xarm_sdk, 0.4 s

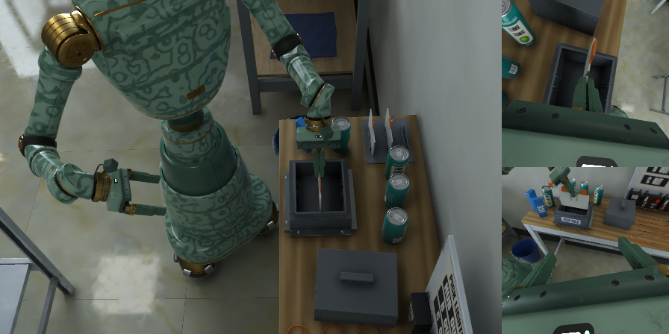R 397 -269 272, 42 76 -50, 91 -33 26, 110. L 536 124 150, 46 -36 -82, -62 -79 0, 2. Base. Camera 1170 -422 1397, -50 27 -82, 59 80 -10
right.set_servo_cartesian([397.0, -268.8, 272.1, 152.5, -56.0, 93.1])
right.set_gripper_position(850)
left.set_servo_cartesian([535.7, 123.8, 149.9, 180.0, -35.4, -38.1])
left.set_gripper_position(14)
base.move(0.0, 0.0, 0.0)

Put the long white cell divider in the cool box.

right.set_servo_cartesian([397.1, -268.9, 272.1, 152.6, -56.0, 93.1])
left.set_servo_cartesian([535.4, 123.2, 112.1, 180.0, -35.4, -38.1])
left.set_gripper_position(2)
base.move(0.0, 0.2, 0.0)
